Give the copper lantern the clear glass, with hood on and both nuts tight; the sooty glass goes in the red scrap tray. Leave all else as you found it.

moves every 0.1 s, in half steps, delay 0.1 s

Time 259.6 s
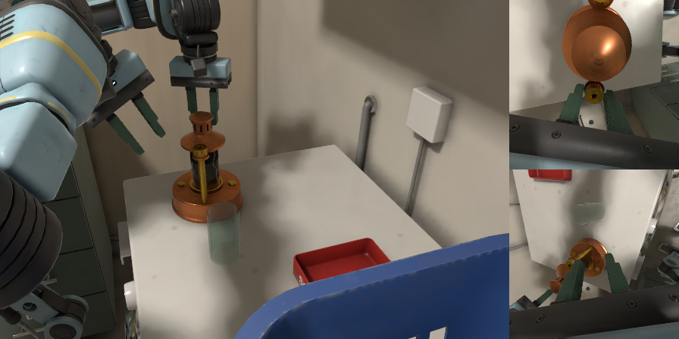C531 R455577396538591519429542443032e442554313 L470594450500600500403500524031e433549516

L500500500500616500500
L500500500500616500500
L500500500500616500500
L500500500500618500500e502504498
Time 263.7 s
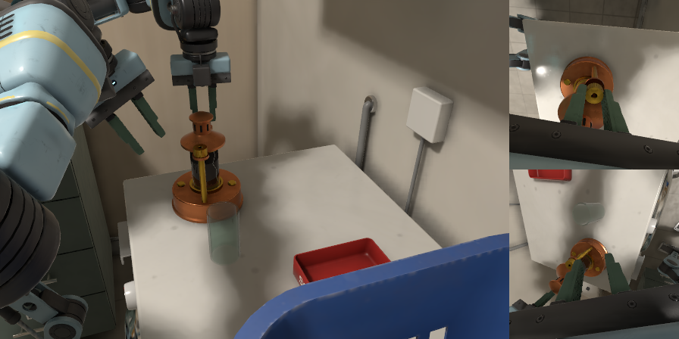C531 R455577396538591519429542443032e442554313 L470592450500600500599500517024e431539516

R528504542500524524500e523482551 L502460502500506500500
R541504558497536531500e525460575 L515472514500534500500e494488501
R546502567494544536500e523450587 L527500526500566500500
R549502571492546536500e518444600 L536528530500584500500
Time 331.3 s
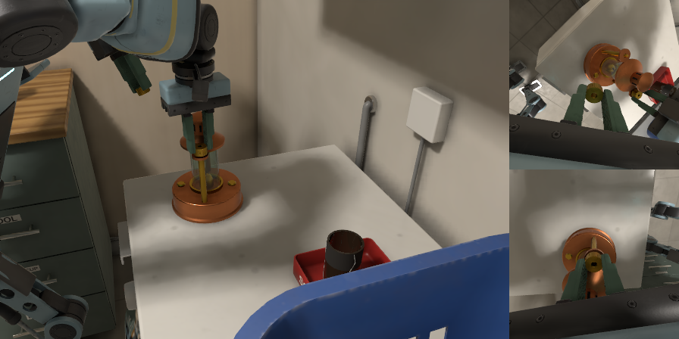C531 R470594422500600500406500465022e439518354 L440577452541591488574460446024e412534536

R500498500500432500500
R500500498500390502500e515524483
R502500498500384500500
R500500500500384500500
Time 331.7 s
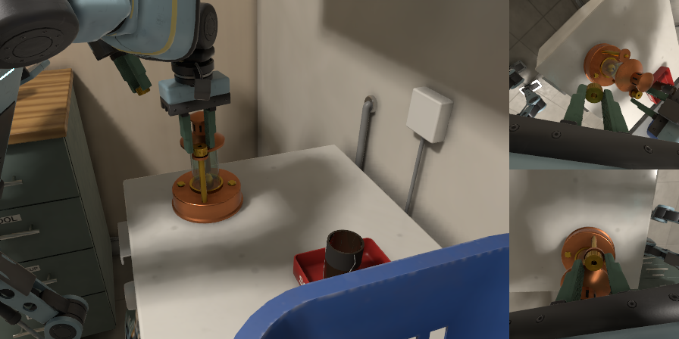C531 R470594422500600501419500441031e440519353 L440577453541591488574460446024e412534536

R500502502500382500500
R500500502500384500500
R500500500500384500500
R500500498500384500500e509520492
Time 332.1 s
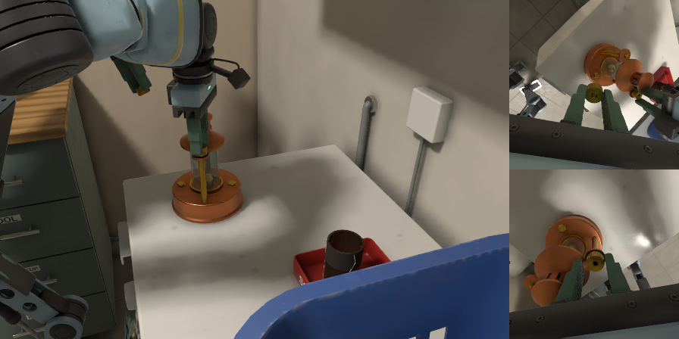C531 R470594422500600501495501400031e444526350 L440577453541591488574460446024e412534536

R500500500500384500500
R498500500500384500500
R500502500500384500500
R500502500500384500500
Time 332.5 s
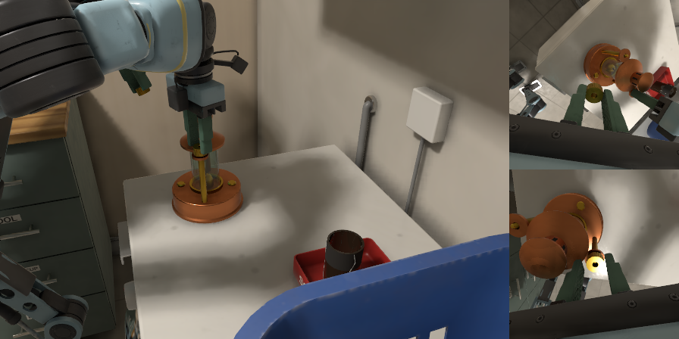C531 R470594422500600501573500432031e446531349 L440577453541591488574460446024e412534536

R500500500498384500500e506518497
R500500500498384500500
R500500500500382502500
R500500500500384502500e506518497
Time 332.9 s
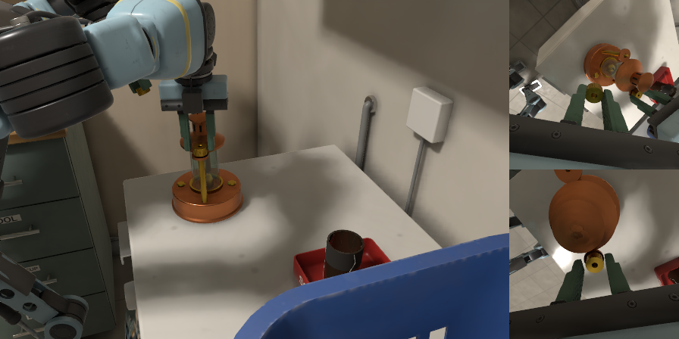C531 R470594422501600500599499513031e447536348 L440577453541591488574460446024e412534536

R500500500500384500500
R500500502500384500500
R500502500500384500500e504514499
R500500500500384500500
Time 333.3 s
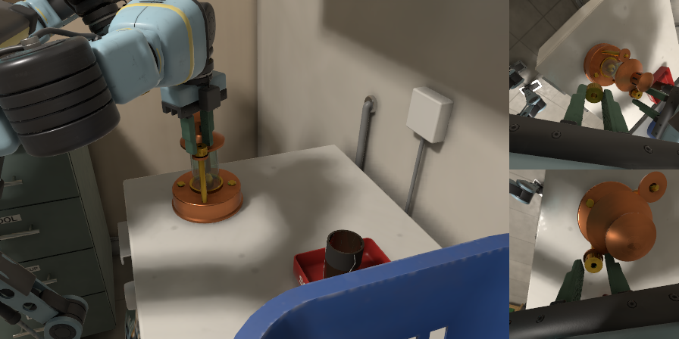C531 R471594422500600501553499585031e449540347 L440577452540591488574460446024e412534536

R500500500498384500500
R500500500498384500500
R498500502500384502500
R500502500500384502500e502508500
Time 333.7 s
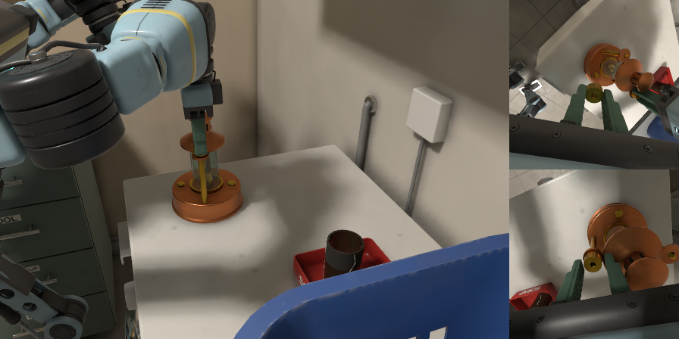C531 R471594422500600501468500595031e449543347 L440577452541591488574460446024e412534536

R500500500500392500500
R500498500500432500500
R500498500500476500500
hold
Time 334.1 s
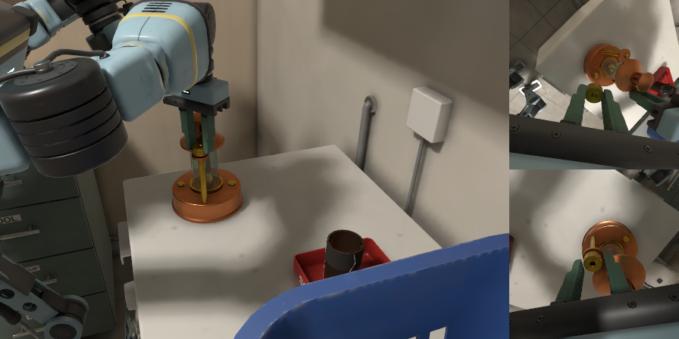C531 R471594422500600501413500550031e450545347 L440577453541591488574460446024e412534536

hold
R500500500500550500482
R500500500500598500500
R500500500500614500500
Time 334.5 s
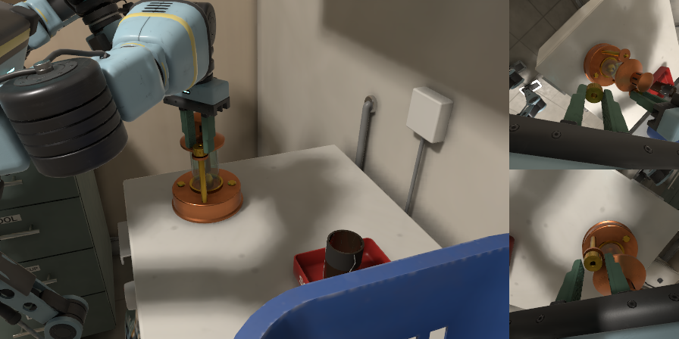C531 R471594422500600501421499561031e450544347 L440577453541591488574460446024e412534536

R498500502500616500500e496482501
R496500503500616500500
R496500503500616498500
R496500503500618500500
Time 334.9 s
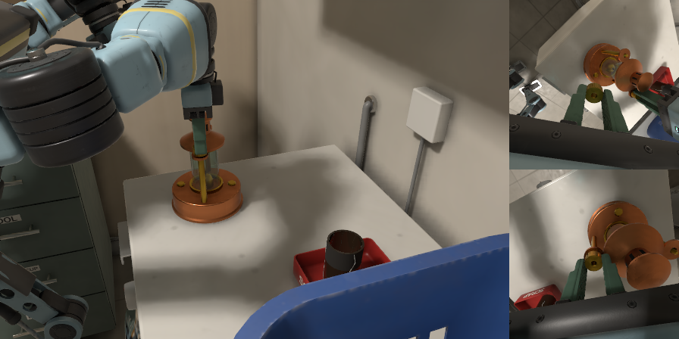C531 R471594421500600500495500600023e449541347 L440577452541591488574460446024e412534536

R497500505502618500500
R497500505502616500500e495478505
R497500505502616500500
R499500506502616500500
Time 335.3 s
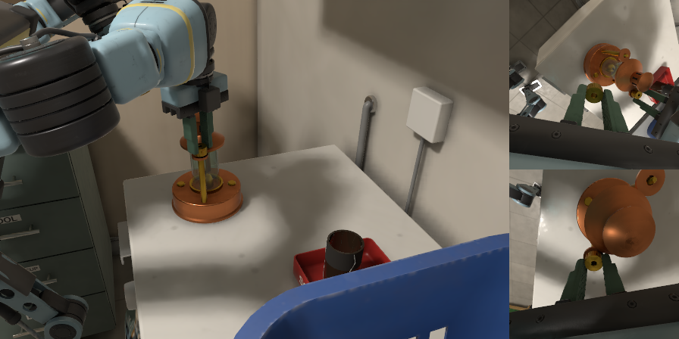C531 R471594421500600500574500567023e448538347 L440577452541591488574460446024e412534536

R499500506502616498500
R499500506502616498500
R499500506502616498500e492478503
R501500506502616498500
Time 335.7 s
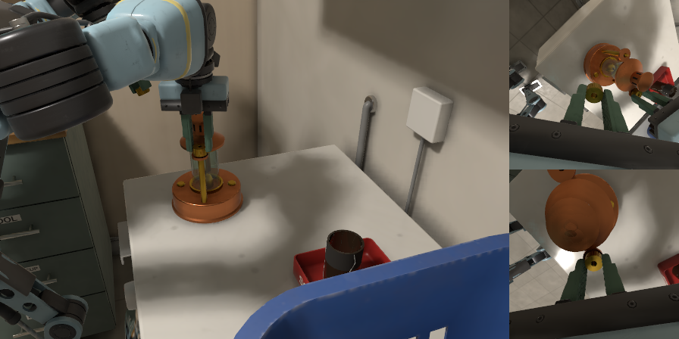C531 R470594421500600500599500485023e447535348 L440577452541591488574460446024e412534536

R501500506502616500500e491474508
R501500506500616498500
R501500504500616498500
R503500504502616498500
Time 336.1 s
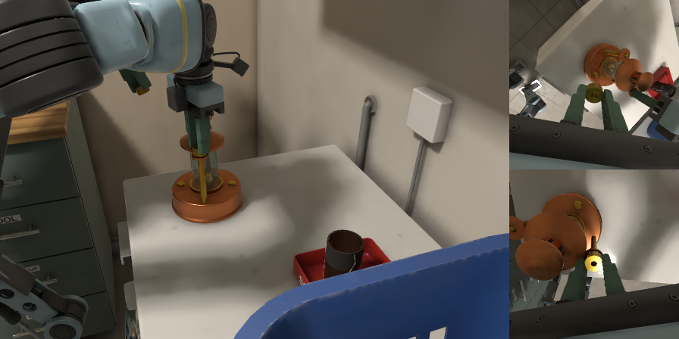C531 R470594421500600500552500415023e445529349 L440577452541591488574460446024e412534536

R503500504502616498500
R503498504502618498500e486470513
R503498504502618500500
R502498502500616500500
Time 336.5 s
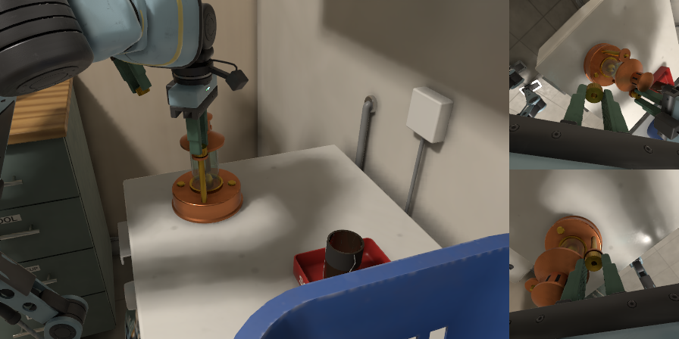C531 R470594421500600500467500405023e443524351 L440577452541591488574460446024e412534536

R502498502500616498500
R502498502500616498500e479464520
R502498502500602498510
R502498502500520498508
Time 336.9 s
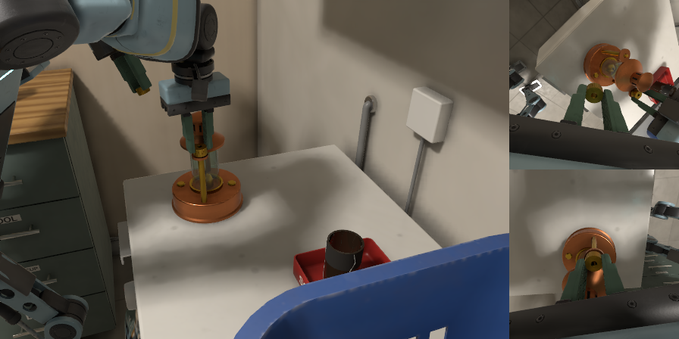C531 R470594422500600500406500465023e439518354 L440577452541591488574460446024e412534536

R500498500500430500500
R500500498500390500500
R500502498500384500500
R500502500500384500500
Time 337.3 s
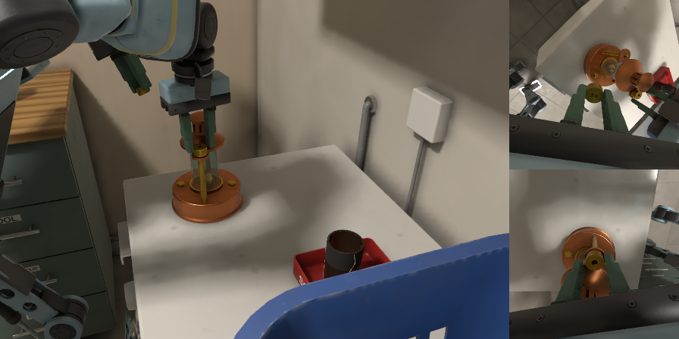C531 R471594422500600501420501441031e441520353 L440577453541591488574460446024e412534536

R500500500500384500500
R500500500500384500500
R500500500500384500500e509520492
R500500500498384500500
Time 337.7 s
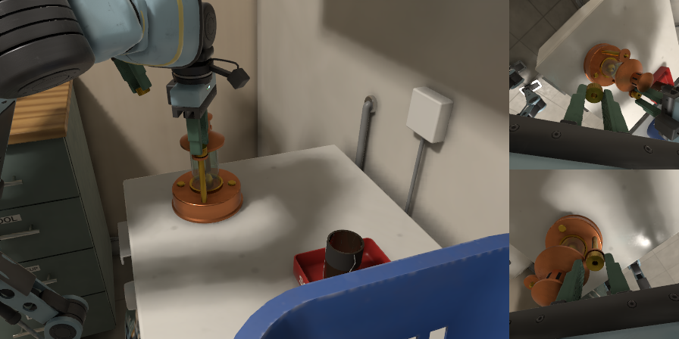C531 R470594422500600501494501400031e444526350 L440577453541591488574460446024e412534536

R500500500498382500500
R500502500500384502500
R500502500500384502500
R500500500500384500500e505516495 L500500500
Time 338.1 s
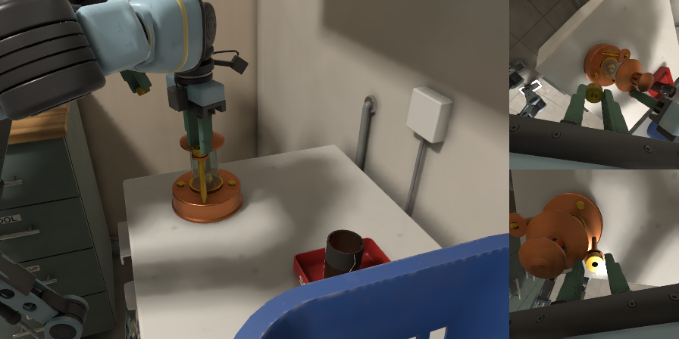C531 R470594422500600500573500432031e446531349 L440577453541591488574460446024e412534536

R500500500500384500500
R498500502500384500500
R500502500500384500500
R500500500500382500500
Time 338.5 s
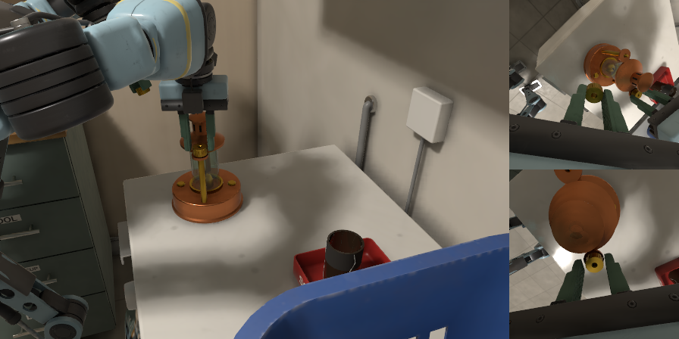C531 R470594422500600501599500513031e447536348 L440577453541591488574460446024e412534536

R500500500498384500500e504514501
R500500500498384502500
R500500500500384502500
R500502500500384500500
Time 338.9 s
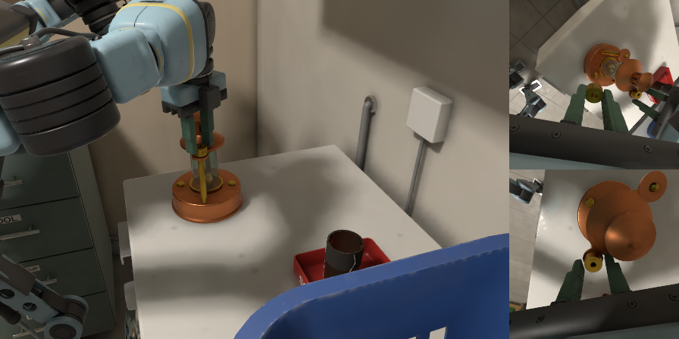C531 R471594422500600500553500585031e449540348 L440577453541591488574460446024e412534536

R500500500500382500500e502508500
R498500502500384500500
R498500502500384500500
R500500500500382500500
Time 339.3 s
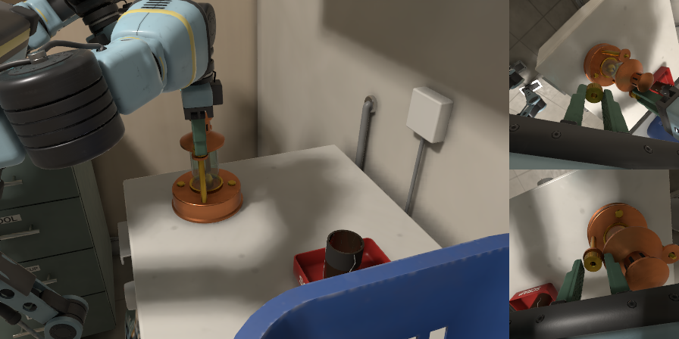C531 R471594422500600501469499595031e449543347 L440577453541591488574460446024e412534536

R502500498498400500482
R500500500498482500500
R498500502500568500500e499490504
R498500502502608500500
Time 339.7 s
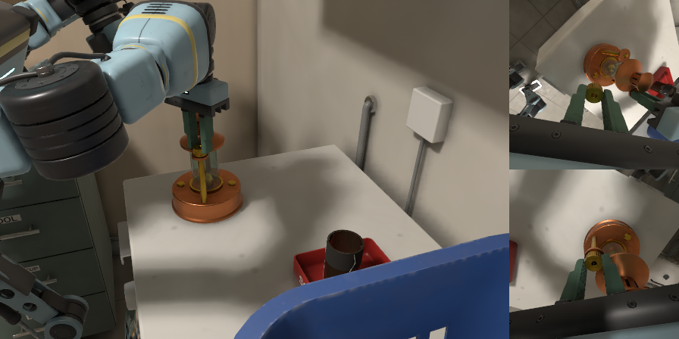C531 R471594421500600500422500563024e450545347 L440577452541591488574460446024e412534536

R498500502500616500500
R498500502500618500500e496482503
R498500502502618500500
R499498504500618500500
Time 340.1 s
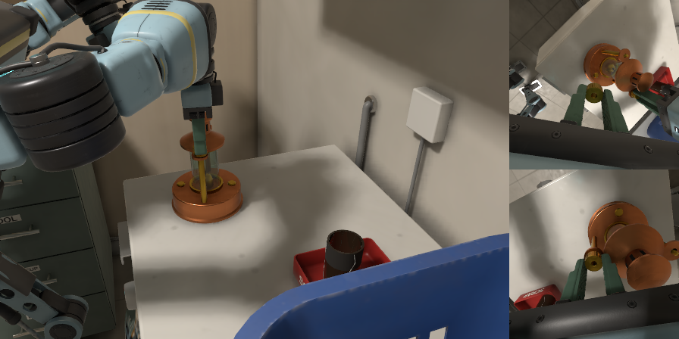C531 R471594421500600500495500600023e449542347 L440577452541591488574460446024e412534536

R499498504500616500500
R499500504502618498500e494478501
R499498504502616498500
R499498504502618498500
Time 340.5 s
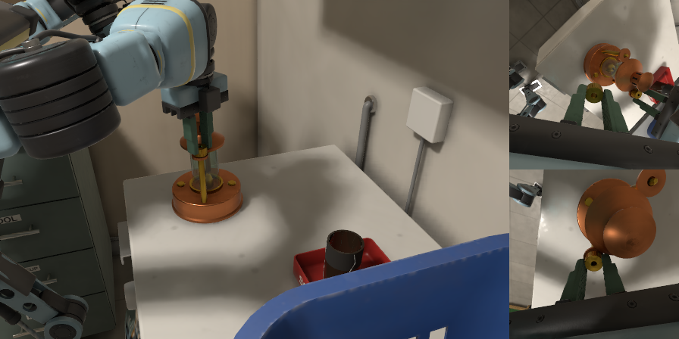C531 R471594421500600500574500567023e448539347 L440577452541591488574460446024e412534536

R499498504502618500500
R499498506502616498500e493476507
R501498506502618498500
R501498504502618498500
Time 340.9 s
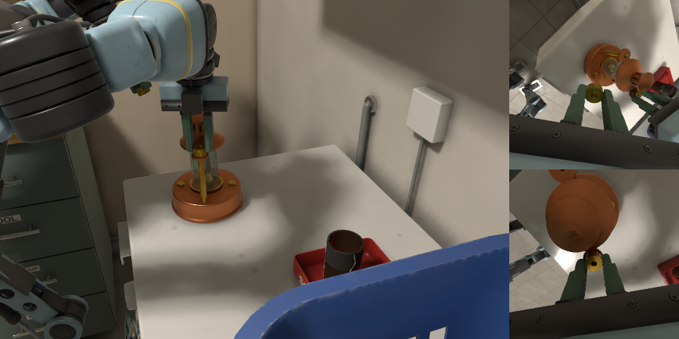C531 R470594421500600500599500486023e447535348 L440577452540591488574460446024e412534536

R501498504502616498500
R501498504500616498500e489472508
R501498504500618498500
R501498504500616498500
